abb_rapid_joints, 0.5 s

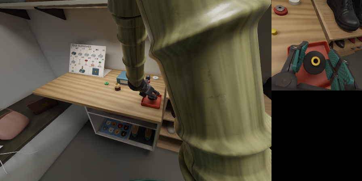R joints 157 -12 -9 134 -78 -28 -38, 576 -395 68, 23 -67 -71, -95 -32 1, 54. Torso joints 439. Head -27 36. Camera 128 -40 503, 72 -36 -59, -45 -89 0
MoveAbsJ [157.1,-11.7,-8.8,134.5,-78.3,-28.3,-38.4], vmax, fine, tool0;
g_MoveTo 54.0;
Set_torso [438.6];
Set_head [-26.6,36.0];

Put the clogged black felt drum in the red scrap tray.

MoveAbsJ [153.3,-10.8,-8.3,134.7,-85.1,-28.9,-29.7], vmax, fine, tool0;
g_MoveTo 65.8;
